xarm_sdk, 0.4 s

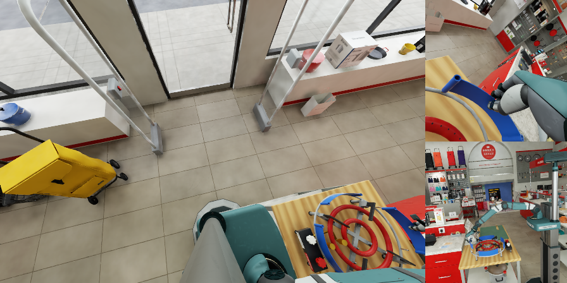R 824 -54 164, 5 -14 -99, 99 10 4, 0, tips 15 41 124, 23 52 126, 4 54 125. Base. Head 77 66. Camera -46 231 921, 9 40 -91, 98 -22 0
arm.set_servo_cartesian([823.6, -54.2, 164.1, 177.6, 8.1, 95.1])
arm.set_gripper_position(0)
arm.move_thumb(15.3, 40.7, 124.4)
arm.move_index(23.0, 52.0, 125.8)
arm.move_middle(3.6, 53.5, 125.3)
base.move(0.0, 0.0, 0.0)
head.move(77.3, 65.8)

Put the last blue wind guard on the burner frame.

arm.set_servo_cartesian([822.6, -54.9, 153.0, 177.4, 8.1, 95.2])
arm.move_thumb(17.4, 59.7, 116.5)
arm.move_index(20.5, 40.2, 120.9)
arm.move_middle(4.4, 48.3, 122.8)
base.move(-0.1, 0.0, 0.0)
